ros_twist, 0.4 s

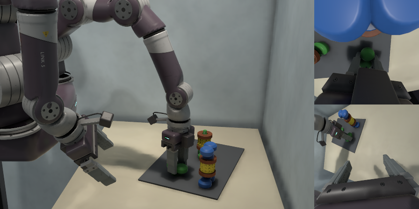R 267 -180 162, 49 42 -77, 13 -90 -41, 94. L 448 36 32, 0 0 -100, -69 -73 0, 36. Base. Camera 368 -980 587, 2 94 -33, 100 -1 1

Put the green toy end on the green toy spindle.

right_twist: {linear: {x: 0.034, y: 0.051, z: -0.018}, angular: {x: 0.48, y: 0.43, z: -0.65}}
right_gripper: {position: 0.094}
left_twist: {linear: {x: 0.007, y: 0.008, z: 0.055}, angular: {x: 0.00, y: -0.01, z: 0.03}}
left_gripper: {position: 0.030}
cmd_vel: {linear: {x: 0.000, y: 0.000}, angular: {z: 0.000}}
